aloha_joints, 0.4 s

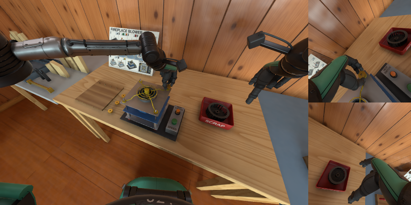R joints 110 82 -88 132 -116 95 -99, 438 -322 228, 0 0 -100, 82 -57 0, 96, tips 15 -12 123, 23 106 124, 6 106 126, -10 40 66, -22 39 60. L joints 109 30 -100 102 73 -55 43, 525 -29 168, 0 1 -100, -81 59 0, 18, tips 16 -31 124, 24 -64 125, 6 -62 124, -10 -43 56, -22 -42 51. Torso joints 233. Base. Head 4 41. Camera 142 7 481, 65 5 -75, 7 -100 -1
[1.899, 0.521, -1.747, 1.778, 1.280, -0.956, 0.758, 0.18, 0.016, -0.031, 0.124, 0.024, -0.064, 0.125, 0.006, -0.062, 0.124, -0.010, -0.043, 0.056, -0.022, -0.042, 0.051, 1.924, 1.434, -1.543, 2.303, -2.030, 1.652, -1.732, 1.00, 0.015, -0.012, 0.123, 0.023, 0.106, 0.124, 0.006, 0.106, 0.126, -0.010, 0.040, 0.066, -0.022, 0.039, 0.060, 0.233, 0.000, 0.000, 0.000, 0.070, 0.717]

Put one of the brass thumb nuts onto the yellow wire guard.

[1.754, 0.513, -1.593, 1.533, 1.842, -0.962, -0.411, 0.03, 0.019, -0.049, 0.118, 0.022, -0.055, 0.122, 0.006, -0.059, 0.123, -0.011, -0.042, 0.056, -0.021, -0.042, 0.051, 1.924, 1.436, -1.543, 2.304, -2.031, 1.651, -1.733, 1.00, 0.015, -0.012, 0.123, 0.023, 0.106, 0.124, 0.006, 0.107, 0.125, -0.010, 0.040, 0.066, -0.021, 0.039, 0.060, 0.233, 0.000, 0.000, 0.000, 0.070, 0.716]
